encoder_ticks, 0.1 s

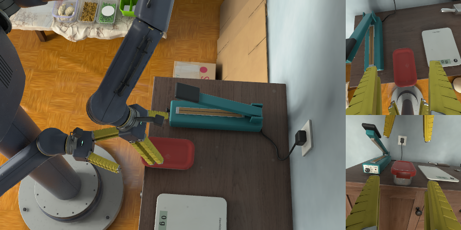R joints -18 9 -50 117 -73 -52 -91, 381 4 856, 99 10 -4, 10 -100 0, 103. L joints 104 8 -123 127 -154 92 106, 508 16 977, 55 4 -83, 9 -100 1, 110. Camera 635 -386 2081, -9 40 -91, 98 19 -1
1841,2150,1479,3379,1219,1461,1015,103,3236,2145,645,3489,298,3097,3251,110

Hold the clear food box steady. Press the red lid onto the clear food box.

1843,2160,1464,3385,1220,1440,1025,103,3243,2145,651,3494,307,3101,3248,110
